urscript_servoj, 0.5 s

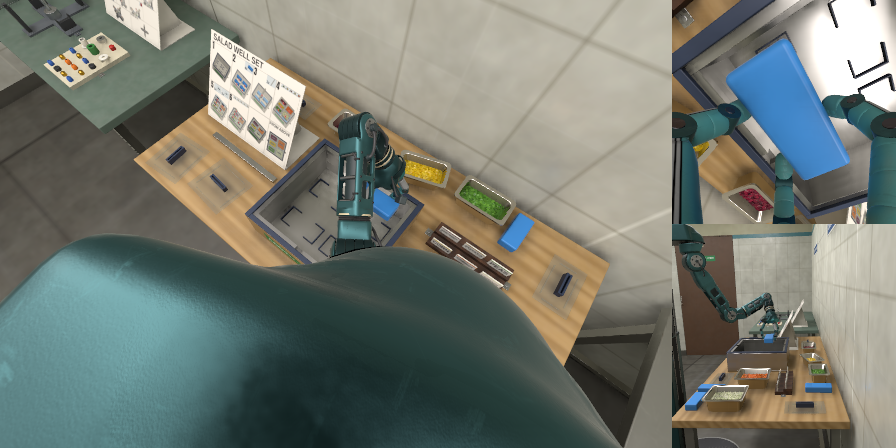R joints -27 24 89 -43 -112 -101, 485 124 188, -1 0 -100, -34 94 1, 67, tips 0 -40 151, 41 23 153, -33 19 151. Torso joints 808. Base. Camera 84 28 879, 35 20 -91, 49 -87 0
servoj([-0.4636, 0.4254, 1.5617, -0.7575, -1.9634, -1.7682])
rq_move(139)
set_thumb([0.000, -0.040, 0.151])
set_index([0.041, 0.023, 0.153])
set_middle([-0.033, 0.019, 0.151])
set_torso([0.808])
set_base([0.000, 0.000, 0.0000])

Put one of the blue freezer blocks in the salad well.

servoj([-0.4620, 0.4126, 1.5324, -0.7452, -1.9321, -1.7385])
rq_move(164)
set_thumb([0.000, -0.035, 0.150])
set_index([0.024, 0.014, 0.149])
set_middle([-0.024, 0.014, 0.148])
set_base([0.000, 0.000, -0.0004])
